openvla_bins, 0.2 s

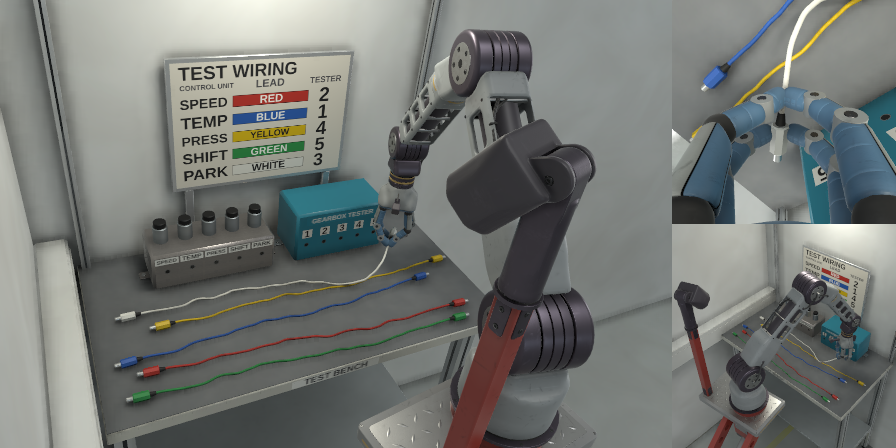R 134 33 1426, -12 86 50, -98 -18 7, 0, tips 19 -4 146, 18 6 146, -18 8 146, -18 -18 146. Base. Camera 905, 10 -82 -56

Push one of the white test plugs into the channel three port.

111 131 121 134 87 100 0 128 128 128 128 128 128 128 128 128 128 128 128 128 128 128
